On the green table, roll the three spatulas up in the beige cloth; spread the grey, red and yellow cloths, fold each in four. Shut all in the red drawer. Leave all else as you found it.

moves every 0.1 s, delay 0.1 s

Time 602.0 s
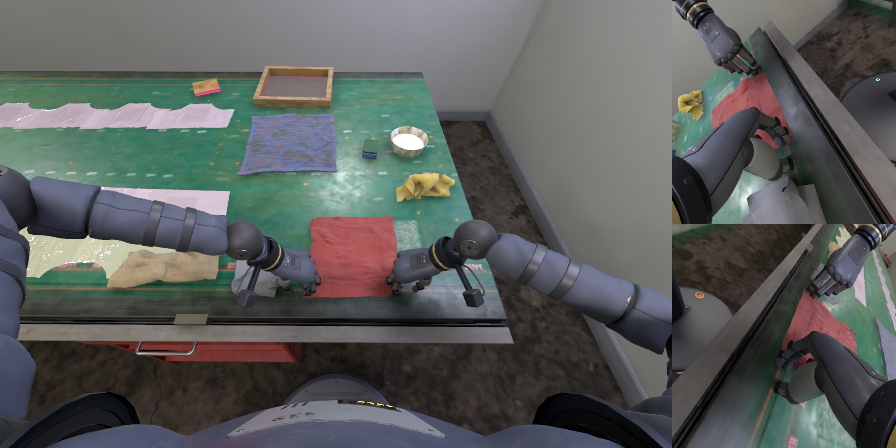C555 R543660316512599500401512504019t515530624i524564625m506564625r490540566l478539560e620595268 L476660316488599500401488497020t515471624i523437625m506436625r490460566l479461559e394564306 E500555

R501501500
R500498500t500492500i500509500m500508500 L501497500t500508500i500491500m500491500
R500491500t500490500i500512500m500510500 L501490500t500509500m500490500
R499484500i500509500 L501484500
R498481500499500501500i500503500 L502481501
R497482501499501501500i500499500 L503482501499498499500
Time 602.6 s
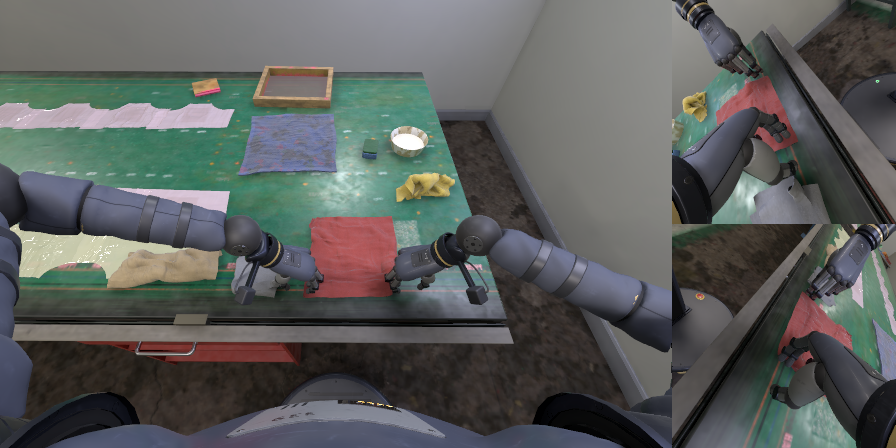C555 R543655316512599500401512504039t515521624i523575625m506574625r490540566l478539560e620593268 L477655316487599500401487497038t515479624i523427625m506426625r490460566l479461559e393562306 E500555

R497485503499504501500 L503486503499496499500
R497489504499507501500 L502490504500493499500
R498491506500510501500 L502491507500490499500
R498492508500512501500 L503491508499488499500
R498492509500514502500 L503493509499486499500
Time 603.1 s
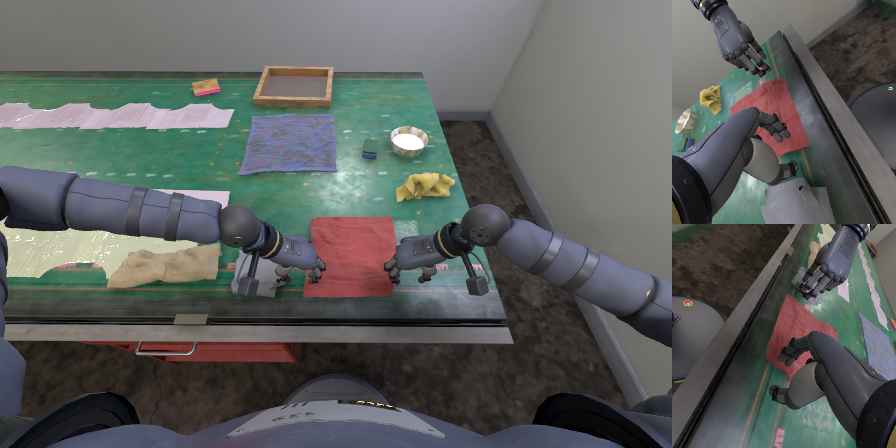C555 R541648319510599497402511516039t515520624i523574625m506574625r490540566l478539560e621592269 L478648319490599498402489484038t515480624i523427625m506426625r490460566l479461559e391560305 E500555

R498493510500516502500 L503494511500484498500
R498494511500518501500 L502494512500482498500
R498495512500519501500 L502495512500481498500
R498496511500519502500 L502496512501481498500
R498496511500518502500 L502497512501482498500e499510497
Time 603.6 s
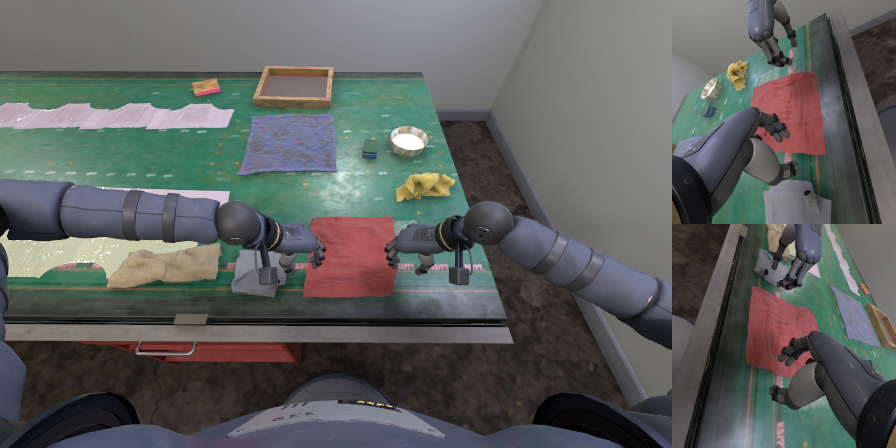C555 R540645324506600494412508547039t515520624i523574625m506574625r490540566l478539560e621592268 L480645325494600494412492453038t515480624i523427625m506426625r490460566l479461559e389564302 E500555

R498497511500518502500 L502497511500482499500e501509499
R498499511501517502500 L503498511500483499500e502509500
R499499510501516501500 L503499510501484498500
R498500509501515501500 L502500509501485498500
R497500509501514501500 L502501509500486499500
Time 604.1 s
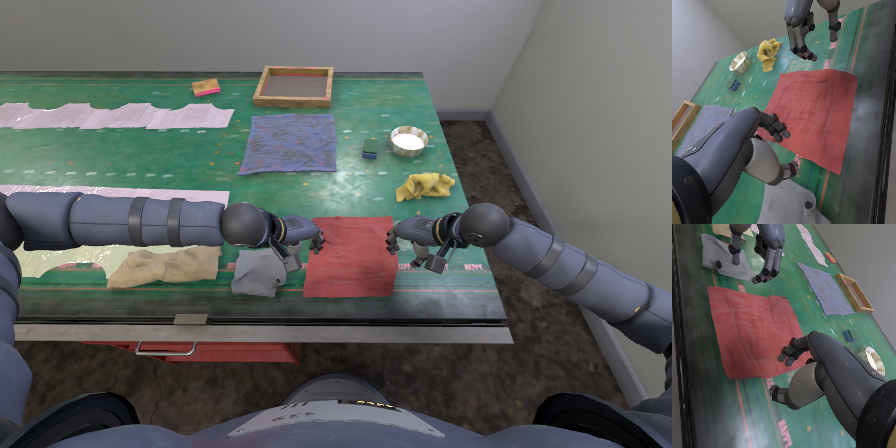C555 R539644330500600494432505573039t515520624i523574625m506574625r490540566l478539560e619596267 L482643331500600494432495427038t515480624i523427625m506426625r490460566l479461559e389569301 E500555

R498500509501514501500 L502501509500486499500
R498501509500514502500 L503500509501485499500
R498501509501514502500 L503501509501485499500
R497501509501515501500 L502501509501486498500
R497501509501515501500 L502501510501486498500
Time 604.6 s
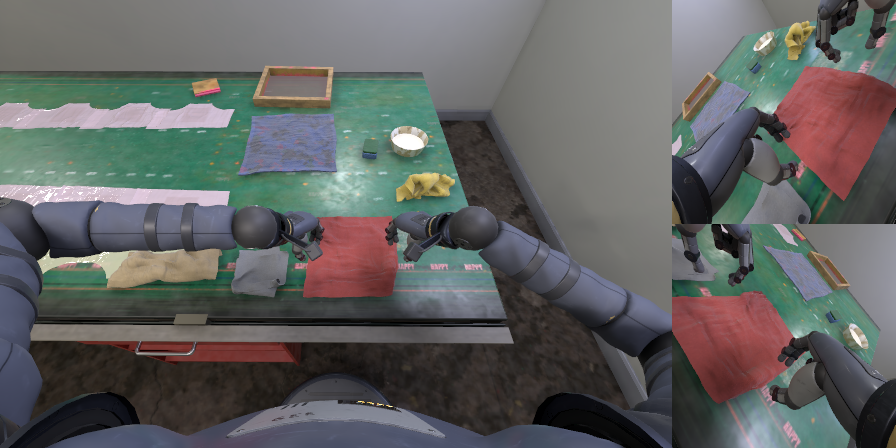C555 R538644336496600496455502589039t515520624i523574625m506574625r490540566l478539560e615601267 L483644336504600495454497411038t515480624i523427625m506426625r490460566l479461559e392576301 E500555

R497502509501514501500 L502503509501486499500
R497503509501514501500 L503503509502486499500e510508505
R498503510501514501500 L503503509502486499500
R498504510501514501500 L502503510501486499500
R497504509502514501500 L502504509501486499500
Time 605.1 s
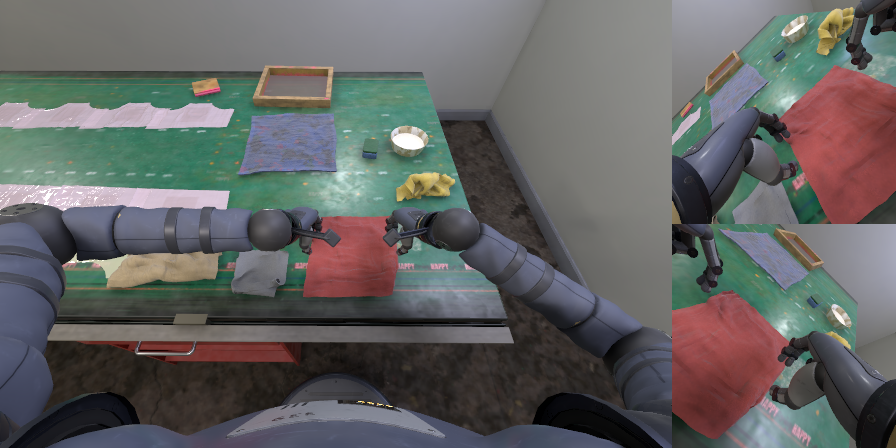C555 R536645341492600499481500598039t515520624i523574625m506574625r490540566l478539560e608608268 L485645342507600499480501402038t515480624i523427625m506426625r490460566l479461559e397580303 E500555

R497504508502513501500 L502505508501487499500
R498504506501511501500 L502504506501489499500
R498503504500507500500 L502503504501493500500
R499501502500503500500 L501501502501497500500
hold
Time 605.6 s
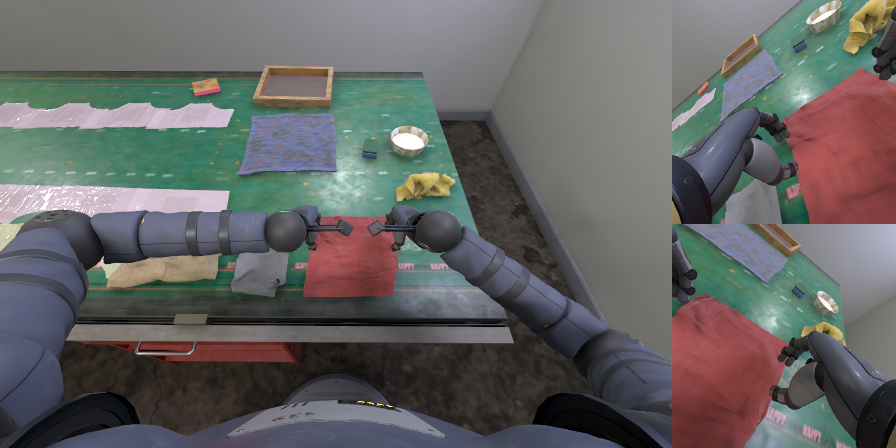C555 R535647345491600502501498600039t515520624i523574625m506574625r490540566l478539560e601614269 L486647345509600502500502400038t515480624i523427625m506426625r490460566l479461559e402586304 E500555

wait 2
L500500500
R500502500 L500502500
R500506500 L500506500
R500511499e501499497 L501511499
R500515499 L502515499
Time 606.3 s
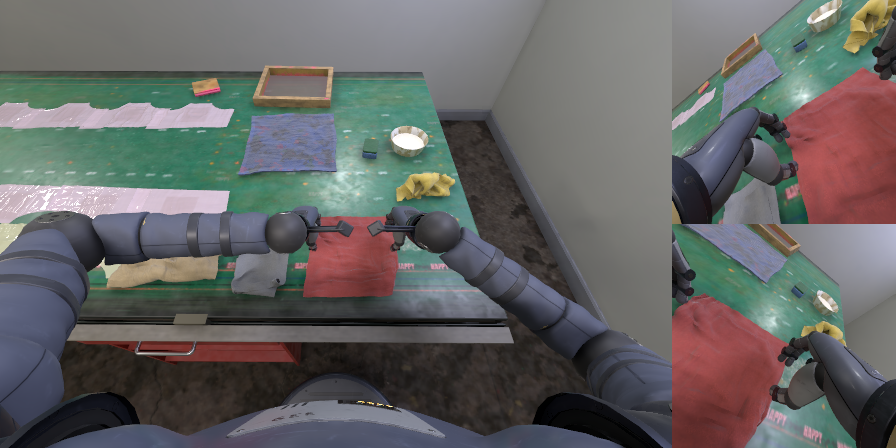C555 R535648345491600502501498600039t515520624i523574625m506574625r490540566l478539560e601614268 L486648345509600503500503400038t515480624i523427625m506426625r490460566l479461559e402586304 E500555

R501517499 L502517500
R501517499 L501517499
R501516499 L501516499499500501500e504505500
R501513499 L501513499e504503501
R501508500 L501508500e502503500
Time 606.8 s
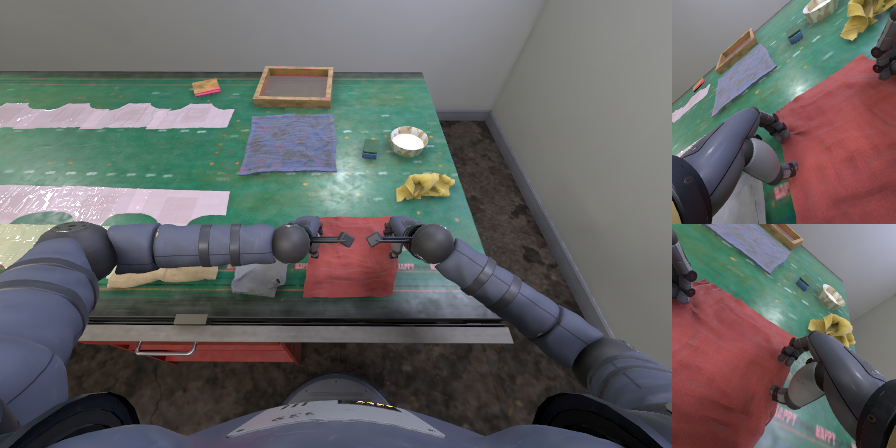C555 R535657344491600502501498600039t515520624i523574625m506574625r490540566l478539560e601615266 L487657345508600502500502400038t515480624i523427625m506426625r490460566l479461559e405591303 E500555

R500503500 Le501502500
L500501500
hold
hold
R500501500
R500503500 L500502499
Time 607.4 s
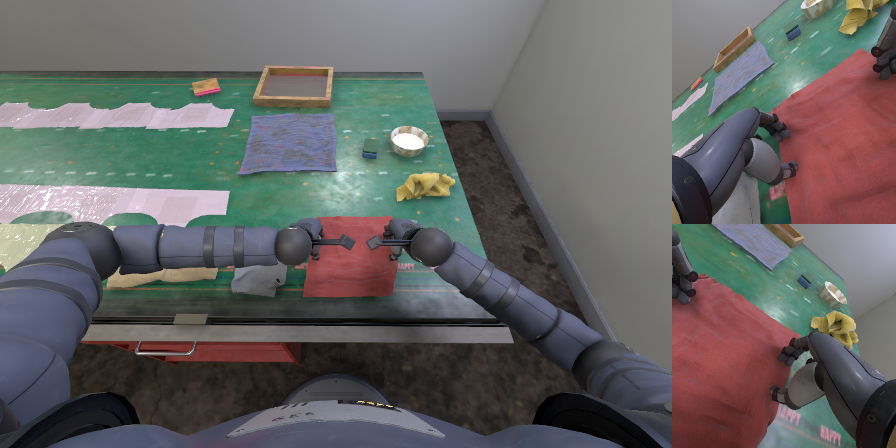C555 R535659344491600502501498600039t515520624i523574625m506574625r490540566l478539560e601616265 L487659345508600502500502400038t515480624i523427625m506426625r490460566l479461559e406591303 E500555

R499504500 L500503500
R499505500500500499500 L500502500
L500502500
L500503501i500499501
L500504501t500501501
